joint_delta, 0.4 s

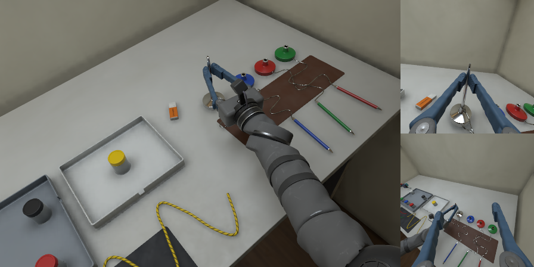R joints 141 -16 107 142 79 104 -161, 431 -447 387, 87 0 -50, 0 -100 0, 124. L joints 54 -17 -85 40 -76 -29 -31, 666 -336 119, 71 -71 5, -71 -71 2, 6. Camera 461 222 618, 27 -56 -78, -95 -30 -11

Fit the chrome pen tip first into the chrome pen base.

L499485480461466487563501
